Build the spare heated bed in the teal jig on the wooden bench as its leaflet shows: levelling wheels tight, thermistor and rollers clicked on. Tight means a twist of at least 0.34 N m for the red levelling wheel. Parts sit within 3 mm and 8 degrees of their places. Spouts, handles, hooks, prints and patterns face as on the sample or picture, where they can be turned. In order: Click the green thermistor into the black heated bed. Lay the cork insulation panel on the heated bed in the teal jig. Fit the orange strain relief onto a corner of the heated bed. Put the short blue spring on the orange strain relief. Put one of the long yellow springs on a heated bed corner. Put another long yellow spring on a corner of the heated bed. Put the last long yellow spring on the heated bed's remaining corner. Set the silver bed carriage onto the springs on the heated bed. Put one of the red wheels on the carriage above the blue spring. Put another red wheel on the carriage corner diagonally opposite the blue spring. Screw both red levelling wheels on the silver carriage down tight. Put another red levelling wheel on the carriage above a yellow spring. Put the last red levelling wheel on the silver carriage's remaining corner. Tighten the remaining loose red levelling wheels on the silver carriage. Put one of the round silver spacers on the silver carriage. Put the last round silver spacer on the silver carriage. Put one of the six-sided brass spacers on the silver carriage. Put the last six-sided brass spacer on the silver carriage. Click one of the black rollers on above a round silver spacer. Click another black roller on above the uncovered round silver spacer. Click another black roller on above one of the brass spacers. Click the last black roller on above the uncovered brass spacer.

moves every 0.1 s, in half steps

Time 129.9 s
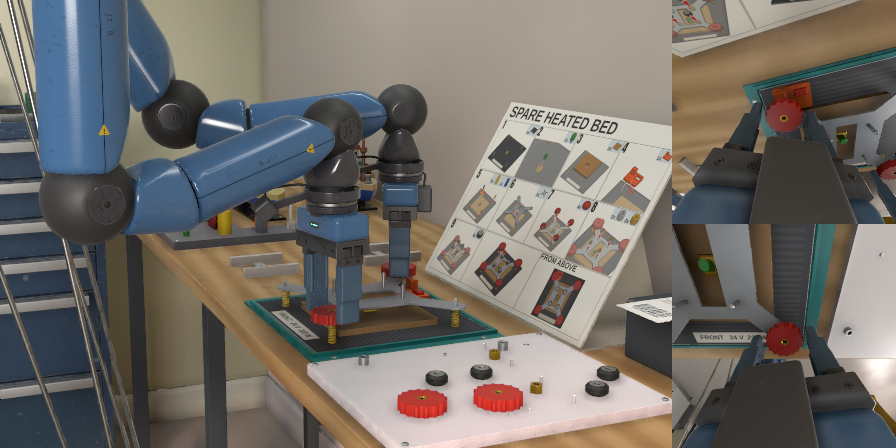C512 R499593560500600500563500422061e436546512 L523593617500600500505500400061e443535615

R500500500500398500500 L500498500500398500500
R500500500500398500500 L500498500500398500500
R500498500500398500500 L500500500499398498500
R500498500500398500500 L498500501499398498500
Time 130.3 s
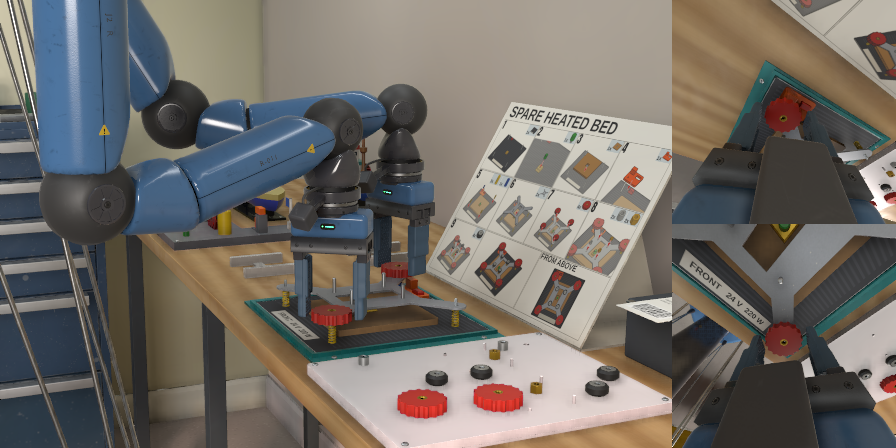C512 R499593560500600500599500490061e436546512 L523593617500600500575500433061e443535615

R500500500500398500500 L498500501500398500500
R500500500500398500500 L500500500500398500500
R500500500500398500500 L502498499500398500500
R500498500500398500500 L500498500500398500500
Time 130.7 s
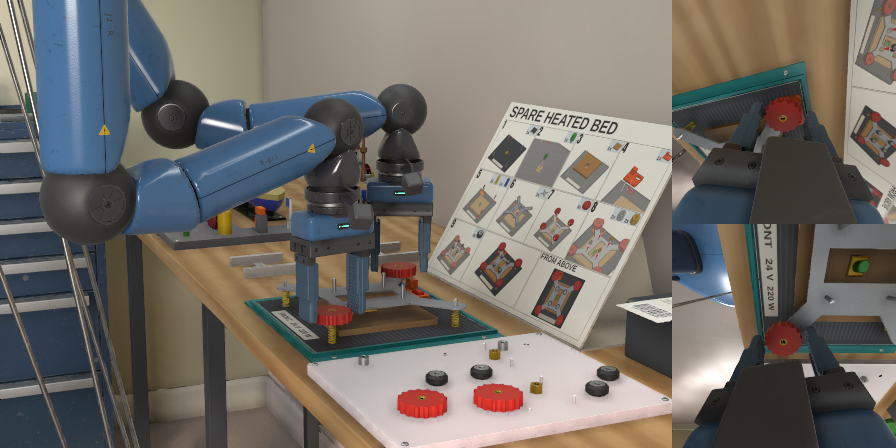C512 R499593560500600500578500563061e437546512 L523593617500600500600500506061e443535615

R500498500500398500500 L500500500500398500500
R500500500502398499500 L500500500499398498500
R498500501502398499500 L500500500499400498500
R497500499500398500500 L497500499500398500500
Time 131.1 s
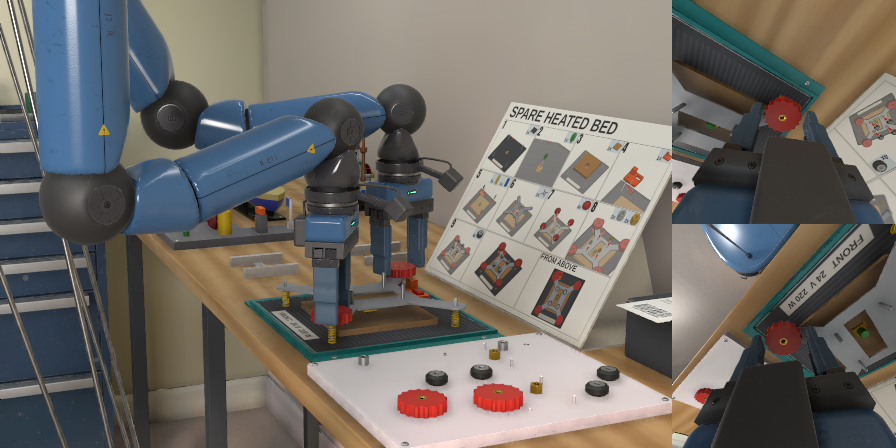C512 R499593560500600501510499599061e436546512 L523593617500600500567500574061e443535615

R499500498500398500500 L500500500500398500500
R500498500500404500500 L500498500500406500500
R500498500500442500500 L500498500500442500500
R500500500500480500500 L500500500500480500500
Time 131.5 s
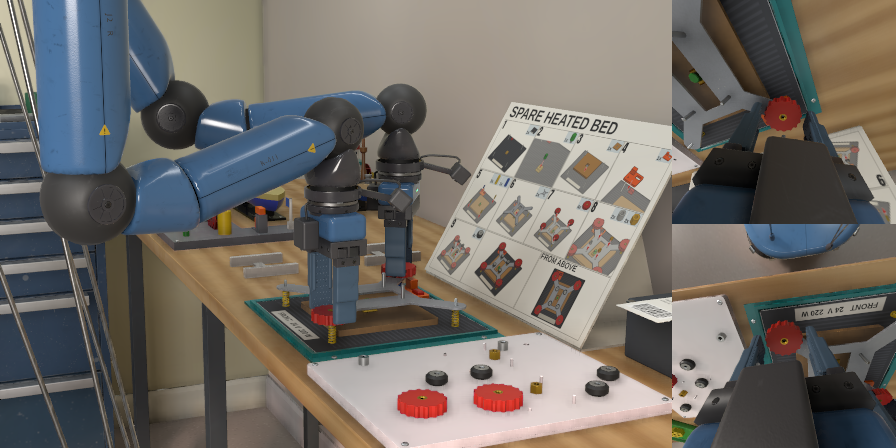C512 R499592559499600500456500590061e437546512 L523593617500600500518500598061e443535615

R500500500
R500500500500500500460 L500498500500500500460
R500500500500502500460 L500498500500500500460
R500500500500502500460 L500500500500500500460
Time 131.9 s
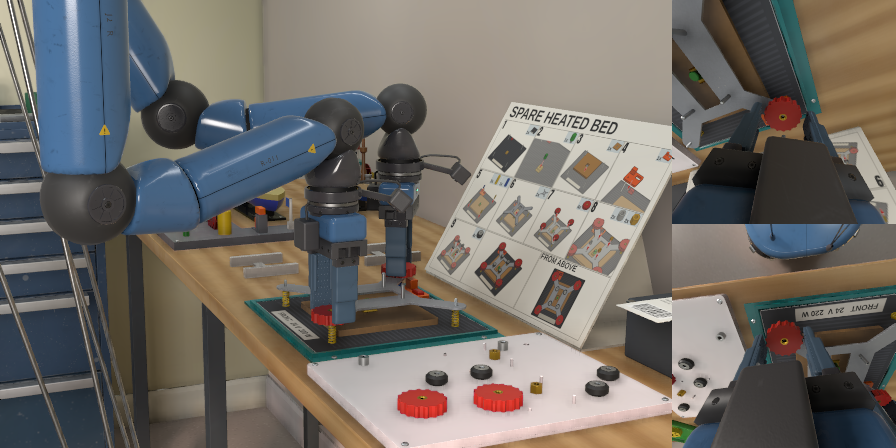C512 R499593559499600500456500590050e437546512 L523593617500600500517500599061e443535615

R500498500500500500460
R500498500500500500490
R500498500500500500490 L501498502502500499460
R500498500500500500490 L501498502502500499490
L501498502500500500490
L500498500502500499490
hold
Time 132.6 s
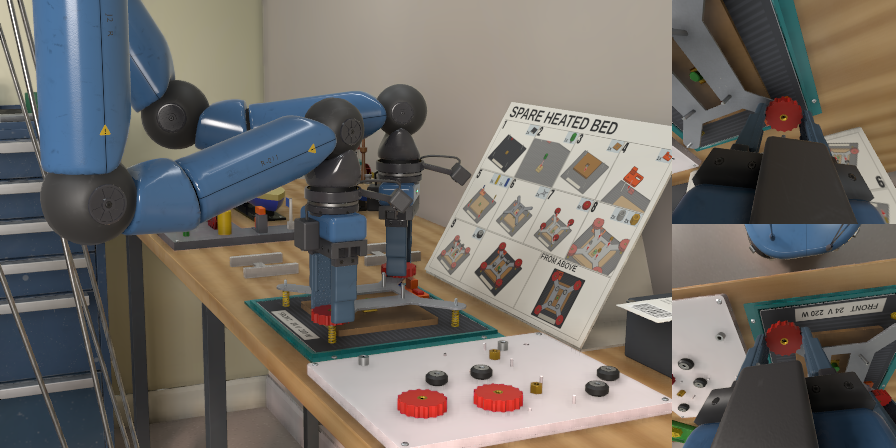C512 R499593560499600500456500590049e437546512 L523593617500600500517500599050e443535615

hold
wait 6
R500498500499544498500 L501498502502544499500
R500498500499588498500 L501498502500588500500
R500498500500600500500 L498500501500600500500
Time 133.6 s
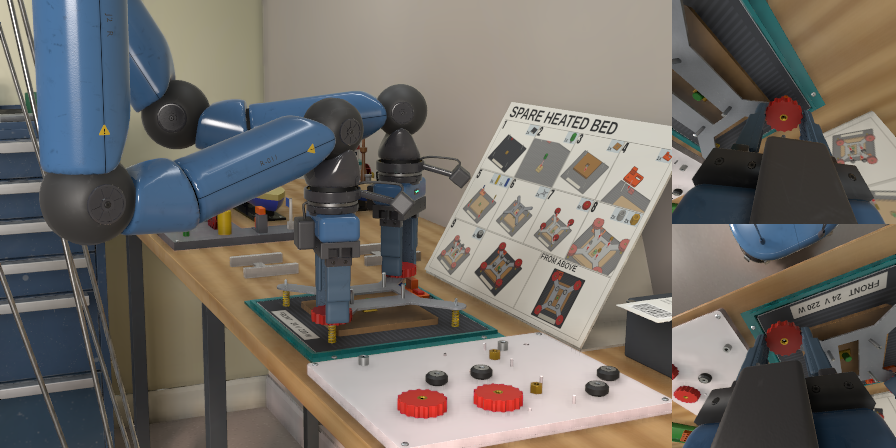C512 R499593560500600500488500599049e436546512 L523593617500600500548500588050e443535615

R499498498500602500500 L498500501500602500500
R499498498500602500500 L498500501500602500500
R500498500500602500500 L500500500500602500500
R500498500500602500500 L500500500500602500500
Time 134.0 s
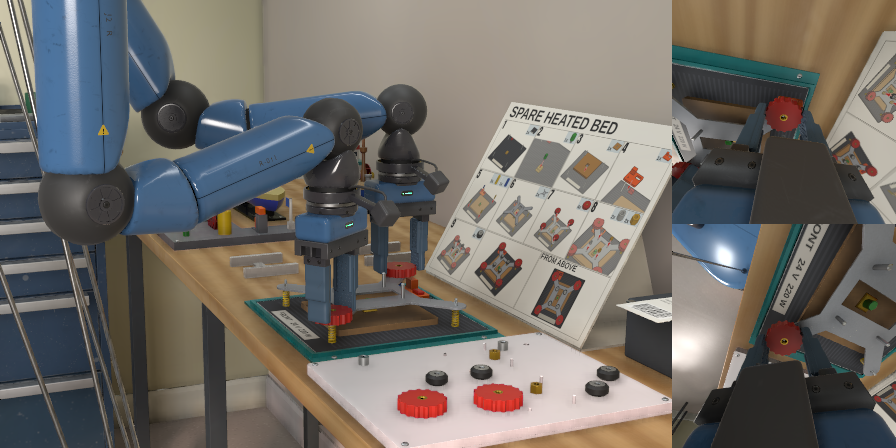C512 R499593560500600501561499579049e436546512 L523593617500600500596500528050e443535615

R500498500500602500500 L498500501500602500500
R500498500500602500500 L498500501500602500500
R500498500500602500500 L500500500500602500500
R502498499500604500500 L500500500500602500500
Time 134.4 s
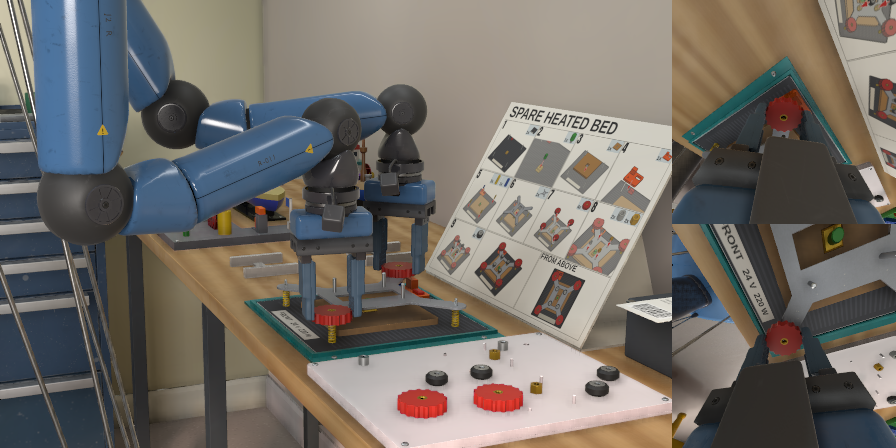C512 R499593559501600500599499513049e436546511 L523593617500600500588500452050e443535615

R502498499500602500500 L500500500500602500500
R502498499500602500500 L500500500500604500500
R503498501501604502500 L500500500500604500500
R503498501501604502500 L501500502500602500500
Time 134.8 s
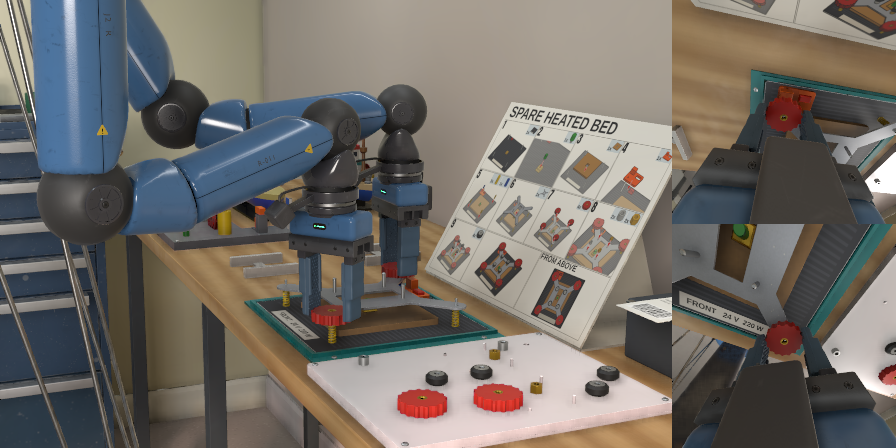C512 R499593559500600500579500438049e436546512 L523593617500600500528500404050e443535615

R503498501500602500500 L501500502500602500500
R503498501500602500500 L500500500500602500500
R502498499500602500500 L500500500500602500500
R502498499500602500500 L500500500500602500500
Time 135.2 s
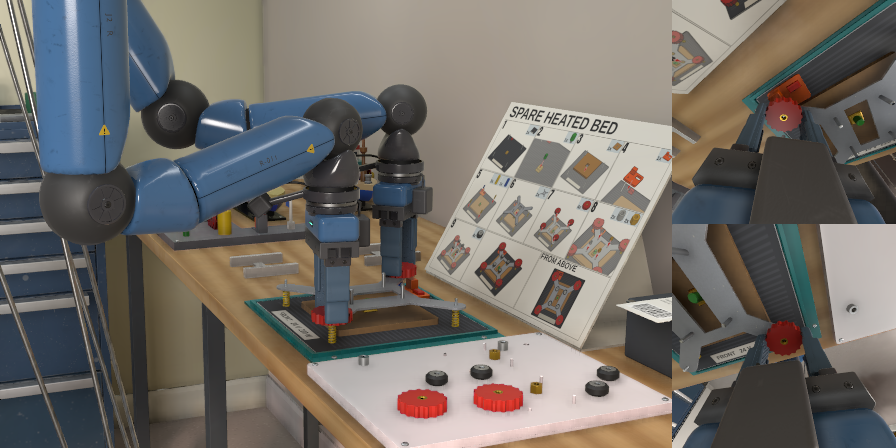C512 R499593559500600500513500401049e436546512 L523593617500600500452500412050e443535615

R502498499499602498500 L500500500500602500500
R502498499499604498500 L500500500501604502500
R502498499499604498500 L498500501501604502500
R502498499500604500500 L498500501500602500500
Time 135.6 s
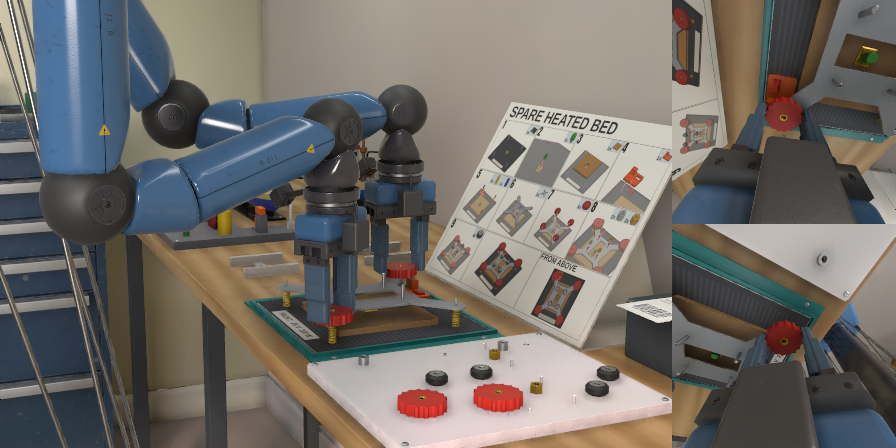C512 R499593559500600499439499421049e437546512 L523593617500600500404500472050e443535615

R502498499500604500500 L499500503500604500500
R502498499499604498500 L499500503501604502500
R502498499499604498500 L498500501501604502500
R502498499499604498500 L498500501500604500500
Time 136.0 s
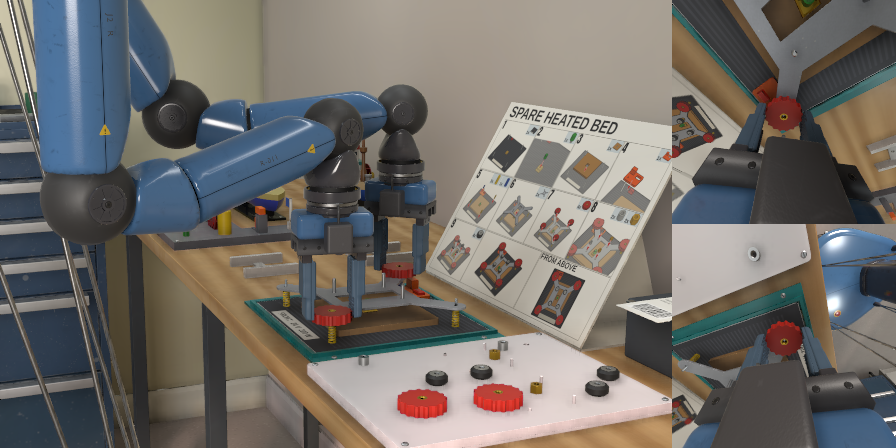C512 R499593559499600500401499486049e437546512 L523593617500600500412500547050e443535615

R502498499500606500500 L497500499500604500500
R502498499500608500500 L497500499501606502490
R503500501499600498490 L497500499501600502490
R503500501499562498490 L498500501500564500490
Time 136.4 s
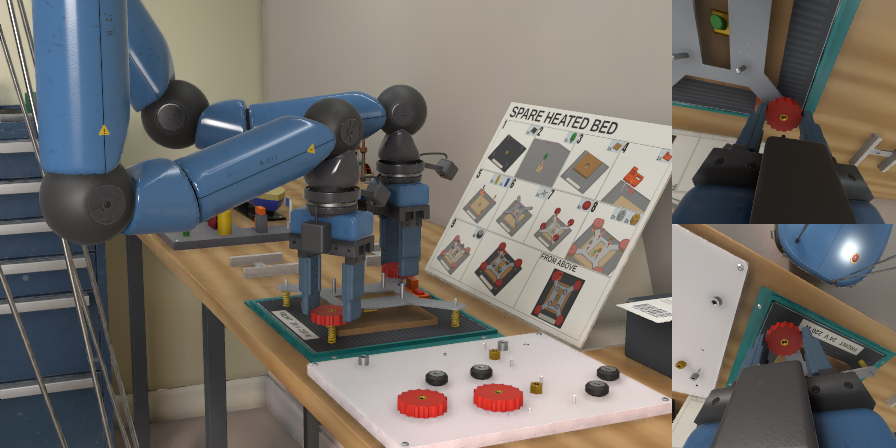C512 R499593560499600500419499558049e436546512 L523593617500600500468500595050e443535615

R504500499500524500490 L498500501500526500490
R504500499500508500490 L499500503501508502490
L499500503501502502490
L499500503500502500500
